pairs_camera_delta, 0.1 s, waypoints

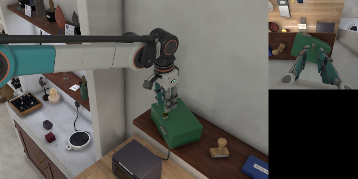R 117 45 965, 13 73 67, -53 -52 67, 34. Camera 767, 1 -80 -60

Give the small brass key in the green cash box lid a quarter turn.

position x=+2 y=+18 z=+17 rotation rx=-3.4 ry=+3.0 rz=+10.0 grip=-5
